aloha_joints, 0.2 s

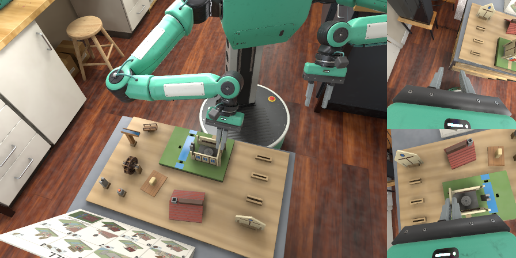R joints 67 49 -70 124 -131 103 92, 556 -244 116, 44 -22 -87, -44 -90 0, 4. L joints 95 39 -91 133 -117 81 77, 494 77 186, 50 -18 -85, -34 -94 0, 40. Torso joints 527. Camera 987 -314 848, -57 -1 -82, 11 99 -9
[1.664, 0.682, -1.580, 2.324, -2.034, 1.409, 1.345, 0.36, 1.173, 0.849, -1.220, 2.170, -2.292, 1.801, 1.602, 0.04, 0.527]

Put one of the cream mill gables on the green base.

[1.664, 0.682, -1.580, 2.324, -2.034, 1.410, 1.345, 0.37, 1.164, 0.852, -1.224, 2.170, -2.303, 1.792, 1.603, 0.00, 0.527]
